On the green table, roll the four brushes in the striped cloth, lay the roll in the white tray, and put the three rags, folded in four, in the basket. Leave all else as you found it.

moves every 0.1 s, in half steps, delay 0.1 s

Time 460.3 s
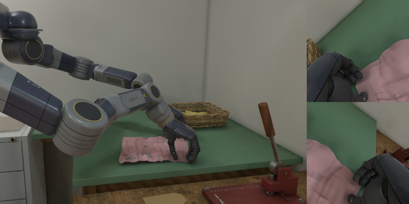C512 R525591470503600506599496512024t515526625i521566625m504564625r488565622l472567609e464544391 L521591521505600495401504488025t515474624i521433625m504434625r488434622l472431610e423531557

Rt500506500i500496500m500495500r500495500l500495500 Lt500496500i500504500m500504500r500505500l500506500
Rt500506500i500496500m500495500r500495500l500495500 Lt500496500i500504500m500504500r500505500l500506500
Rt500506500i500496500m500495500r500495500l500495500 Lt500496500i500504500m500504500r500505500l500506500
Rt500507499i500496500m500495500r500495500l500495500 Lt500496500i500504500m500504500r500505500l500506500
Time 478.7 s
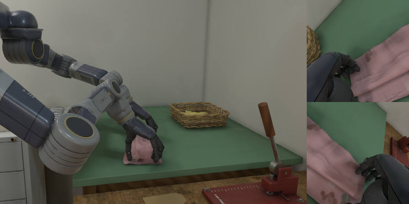C512 R492591466497600499598503518066t515507624i521586625m504591625r488587622l472589609e461549383 L488591515498600500401498490069t515494625i521412625m504407625r488412622l472410609e403529563

R492500498500500498500t500496500r500504499l500504499 L492500496t500505500i500495500m500495500r500495500l500496499
R490500498t500495500i500505500m500505500r500505500l500504499 L492500498t500504500r500496500l500497499
R492500496t500496500i500504500m500504500l500504499 L492500498t500505500i500495500m500495501r500495500l500496498
R492500496t500495500i500505500m500505499r500505500l500504498 L492500498t500504500r500496500l500496498
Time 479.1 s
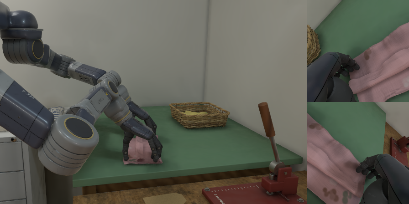C512 R491591466498600499598502518076t515503624i521591625m504596625r488592622l472593608e460550383 L487591515498600500401498490078t515498625i521407625m504402624r488407622l472407608e402529563

R492500496t500495500i500504500r500504500 L492500498t500505500i500495500m500495501r500495500l500495498
R492500498t500494500i500505500m500505499r500505500l500504498 L492502498500500500500
R494498498l500502499 L494502498m500498500
Rt500498500m500502500 L496500498
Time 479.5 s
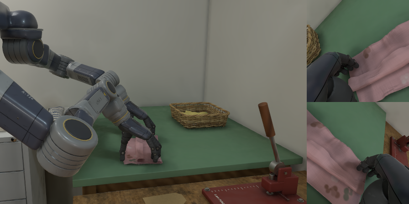C512 R490591465498600499598502518088t515496624i521597625m504601624r488598622l472598606e460550382 L486591515498600500401498490089t515504625i521402625m504398625r488402622l473402606e401530563

R498498498m500499501 Lm500501500
Rm500496501 L498500498m500502500
Lm500503500
Lm500504500
Rm500498500
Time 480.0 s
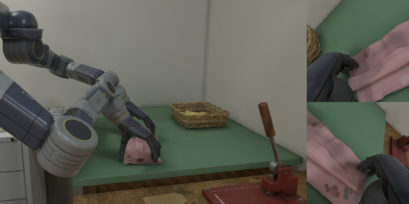C512 R489591465498600499598502518088t515495624i521598625m504599625r488598622l472598605e460550382 L486591515498600500401498490089t515504625i521402625m504398625r488402622l472402605e400530563

Lm500504501
L498500498
R498496498 L498498498m500504501
R498476498 L498476498
R498452498t500503500i500497500m500497500r500497500l500498501e514480502 L498452498500500500500t500497500i500503500m500504500r500503500l500502501e506468508
R500460500t500509501i500496501r500494500l500496502e514480502 L500458498t501496501m500500499r500506500l500505502
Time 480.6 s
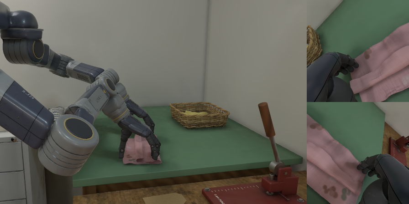C512 R490587465498600500598502518088t515495624i521598625m504598625r488598622l472598605e460550382 L486588515498600500401498490087t515504625i521402625m504403626r488402622l472402605e400529564

R502484500500498498500t500503500i500498500r500499500 L504482498t501485501i499509501m500502499r500506500
R506498500t500505500i500497500m500498500r500495500l500496502 L508496498t500497500i500504500m500504500
R508500500t501515500i500491500m500495500r500496500l500497501 L508500500500500498500t500500499i500504500m500506500r500505500l500504502
R506500500t500504500i500496500m500495500l500497501 L506500500t500502499i500503500m500505501
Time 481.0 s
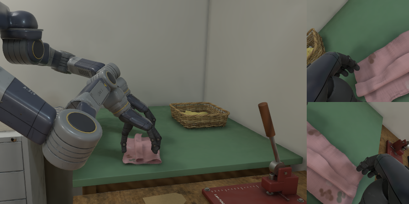C512 R491584466499600499598502519073t515505625i521592626m504594625r488592622l472593608e462547383 L487584515498600500401498490073t515497625i521409626m504408625r488409622l472407608e402525564

R504498498t500503500i500496500m500495500r500496500l500495501 L504498498t500499499i500504500m500505500r500505500l500506501
R506498498t500499499i500497499m500495500r500496500 L504498498t500497500i500504500m500505500r500504500l500504501
R506500498t500502499m500495500r500495500l500494501 L506500500t500493500i500504500m500505500r500505500l500505500
R506500500502500498500t500503500i500495500m500495500r500495500 L508500500t500495500i500504500m500505500r500505500l500504500
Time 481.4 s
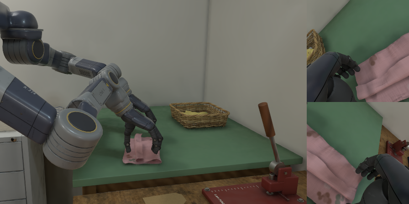C512 R492584466499600499598502519063t515509624i521586625m504587625r488587622l472587609e462547383 L489584515499600500401499490065t515494625i521414626m504414625r488415622l472413609e403526564

R506498500t500505500i500494500m500495500r500495500l500495500 L506498498t500493500i500504500m500505500r500505500l500504500
R506500500t500505500i500494500m500495500r500495500l500496500 L504498498t500496500i500504500m500505500r500505500l500504500
R506498500i500495500m500495500r500495500l500496500 L506498498500500498500t500493500i500505500m500505500r500505500l500505500
R504498500t500504500i500495500m500495500r500495500l500496500 L506498498t500496500i500505500m500505500r500505500
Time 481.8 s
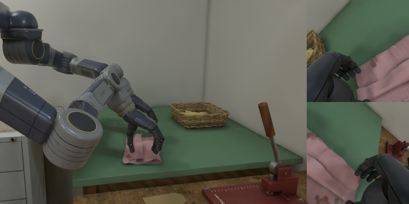C512 R494584466499600500598501519052t515513624i521580625m504582625r488582622l472582609e462547383 L490584515499600500401499490054t515488625i521418626m504419625r488420622l473419609e404526564

R504500500t500504500i500495500m500495500r500495500l500496500 L506498500t500494500i500508500m500505500r500505500l500504500
R506500498t500504500i500495500m500495500r500495500l500496500 L506500500i500505500m500505500r500505500l500505500
R506498498t500507500i500496500m500495500r500495500l500495500 L506500498t500493500i500506500m500505500r500505500l500505500
R506498500500502498500t500504500i500496500m500495500r500495500l500495500 L506498498502500498500t500496500i500506500m500505500r500505500l500505500
